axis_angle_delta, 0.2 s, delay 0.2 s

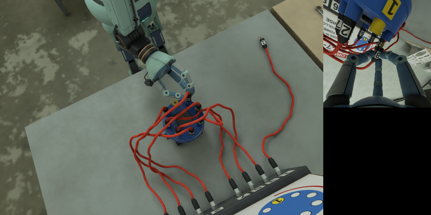R 537 -10 180, 93 28 -22, -29 96 -1, 13, tips 0 -15 148, 10 10 148, -11 11 148. Base. Camera 762 -129 784, -34 5 -94, 44 89 -11

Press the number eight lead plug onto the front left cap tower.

position: 0.0 0.0 -1.1; rotation: -0.54 -0.73 -0.42 0.1; gripper: 0.0; thumb: 0.0 2.7 -1.6; index: -0.6 -1.9 -0.7; middle: 0.9 -1.9 -0.9
base: 0.0 0.0 0.0
